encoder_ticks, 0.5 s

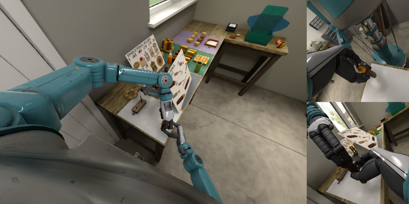R joints -1 4 -36 79 127 -14 -46, 370 88 88, 9 98 -19, 100 -9 1, 17, tips 16 29 124, 24 61 126, 7 62 125. L joints 72 30 -95 86 111 -70 -88, 368 91 142, -1 1 -100, 72 69 1, 40, tips 16 -19 125, 24 -74 125, 7 -73 125. Torso joints 420. Base. Head 25 53. Camera 102 32 668, 54 25 -80, 42 -91 0
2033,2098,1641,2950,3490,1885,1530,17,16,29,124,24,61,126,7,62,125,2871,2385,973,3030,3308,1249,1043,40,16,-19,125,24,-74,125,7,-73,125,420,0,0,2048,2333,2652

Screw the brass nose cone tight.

2033,2098,1640,2951,3490,1887,1531,3,18,51,117,22,50,122,5,52,121,2875,2550,908,3290,2965,1613,1803,37,15,-21,125,24,-74,125,7,-73,125,420,0,0,2048,2332,2651
